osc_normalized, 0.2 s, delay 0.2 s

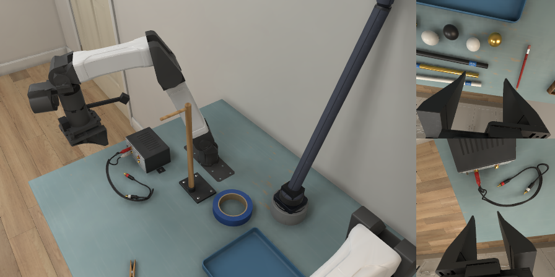R 340 -440 140, -4 -2 -100, -1 100 -2, 45. L 398 292 112, 5 -3 -100, 4 100 -2, 75. Camera 559 381 831, -44 -61 -66, -81 59 0

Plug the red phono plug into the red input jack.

done
